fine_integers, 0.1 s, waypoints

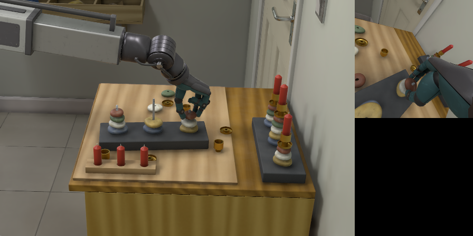R 798 -54 898, -3 -2 -100, 91 42 -3, 29, tips 14 22 122, 23 67 123, 6 67 123, -8 28 65, -17 31 57. Base. Camera 572 -1483 1667, 12 87 -48, 99 -12 3
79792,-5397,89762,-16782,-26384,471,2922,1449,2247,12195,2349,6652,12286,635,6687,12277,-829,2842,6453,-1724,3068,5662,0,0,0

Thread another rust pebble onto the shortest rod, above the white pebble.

79802,-5410,89220,-16792,-26377,466,1555,1528,3942,11704,2238,5829,12108,605,5811,11981,-863,2853,6285,-1564,3092,5738,-24,-6,4
